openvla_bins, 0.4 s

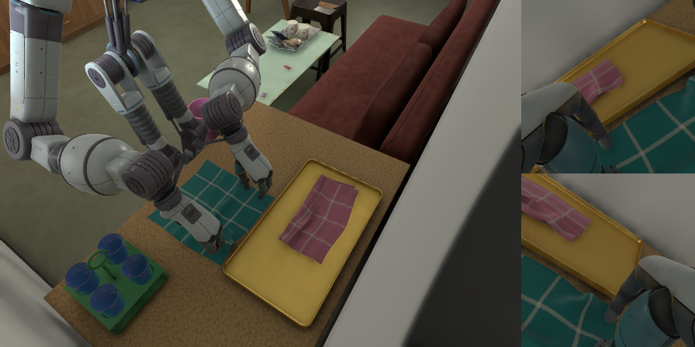R -141 178 864, -2 61 79, 81 48 -35, 14, tips 21 34 154, 23 84 155, 9 53 90. L -21 46 970, -1 62 79, -81 -47 36, 15, tips 21 -34 154, 24 -84 156, 9 -54 88. Base. Camera 811, -2 -64 -77

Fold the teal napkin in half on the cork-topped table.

110 116 136 128 128 128 56 128 125 127 128 130 128 128 129 128 107 118 135 127 128 128 55 128 131 127 128 126 128 128 128 130 128 128 128
